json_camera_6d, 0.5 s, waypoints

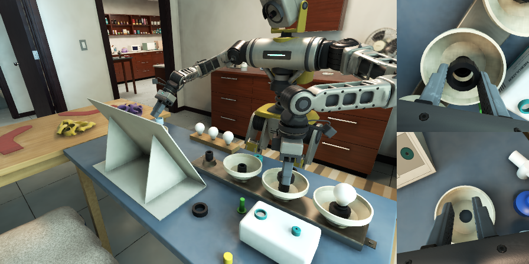R -211 -84 1055, -52 85 -6, -58 -30 76, 27. L 238 117 595, 4 92 40, -34 39 -85, 42. Base. Camera 450, -4 -92 -40
{"right": {"position": [-0.211, -0.084, 1.055], "rotation": [-0.627, -0.430, -0.650, -0.578, -0.303, 0.758], "gripper": 0.027}, "left": {"position": [0.238, 0.117, 0.595], "rotation": [0.939, 0.103, -0.330, -0.343, 0.390, -0.855], "gripper": 0.042}, "base": [0.000, 0.000, 0.000]}

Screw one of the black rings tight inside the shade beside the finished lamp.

{"right": {"position": [-0.237, -0.073, 1.102], "rotation": [-0.653, -0.472, -0.592, -0.486, -0.339, 0.806], "gripper": 0.027}, "left": {"position": [0.238, 0.116, 0.595], "rotation": [0.938, 0.102, -0.330, -0.343, 0.389, -0.855], "gripper": 0.036}, "base": [0.000, 0.000, 0.000]}
